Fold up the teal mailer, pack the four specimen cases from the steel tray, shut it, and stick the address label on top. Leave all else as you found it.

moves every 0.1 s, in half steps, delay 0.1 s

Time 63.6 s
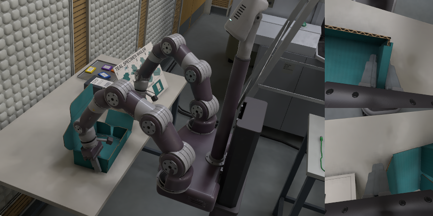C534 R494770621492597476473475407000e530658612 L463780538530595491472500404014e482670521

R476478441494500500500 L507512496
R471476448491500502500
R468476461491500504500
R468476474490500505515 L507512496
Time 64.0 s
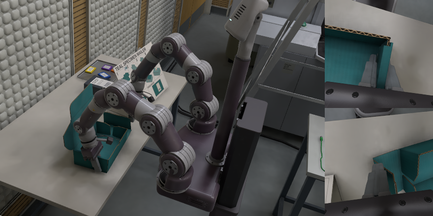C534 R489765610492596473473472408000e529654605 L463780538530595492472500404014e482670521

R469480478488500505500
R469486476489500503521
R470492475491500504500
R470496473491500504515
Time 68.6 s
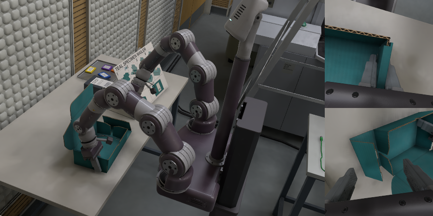C534 R483749611465583456476447419094e538649606 L463779538531595492472501404014e481670521

hold
R497536495491500504493
R494574492481500507500
R491594487474500509500
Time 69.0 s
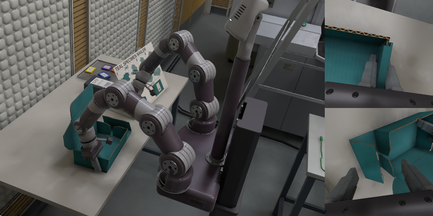C534 R483754610464581453477443421087e537651608 L463779538531595492472501404014e481670521

R490588483476502510500
R493568481486502506500
R496546484
R496524484
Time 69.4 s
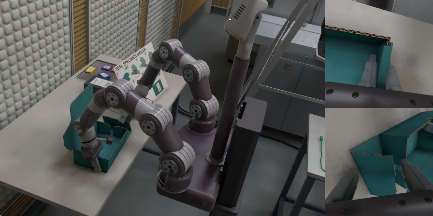C534 R481770607460571442480432430087e529667618 L463780538530595491472500404014e482670521

R497508482
R498500487
hold
R498500491498500501500
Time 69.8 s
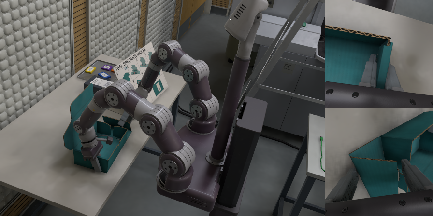C534 R481772606460572444480433429088e527668618 L463779538530595491471500404014e482670521

hold
hold
R496492491
R496482491
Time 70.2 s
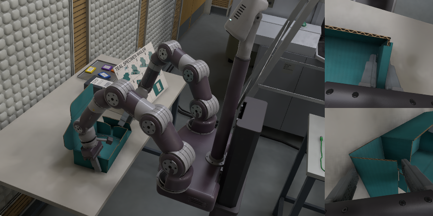C534 R481772606460572444480433428088e527668618 L463779538530595491471500404014e482670521

R496474486
R494468484496500501504
R494466479
R494468477
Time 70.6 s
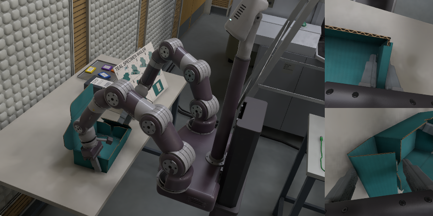C534 R480767605460572444479433429092e529665616 L463779538531595491471500404014e481670521

R494472477
R496476484
R497484489
R499490496
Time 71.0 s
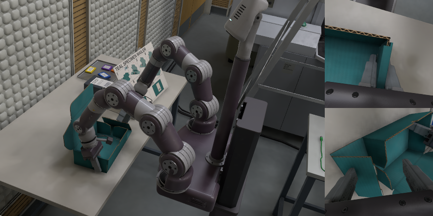C534 R479761600460571443480432430092e530661612 L463779538531595491471501404014e482670521

R502492509
R506496523
R509520532
R511546534
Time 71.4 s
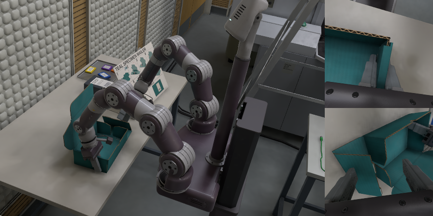C534 R480760602460571442480432430092e531660613 L463779538531595491471501404014e482670521

R506554523
R502546507
R501526498
hold
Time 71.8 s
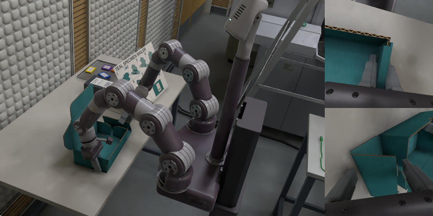C534 R481771607460571442480431430092e528668619 L463779538530595491471500404014e482670521

R501500498
hold
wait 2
R499504496
R498508491
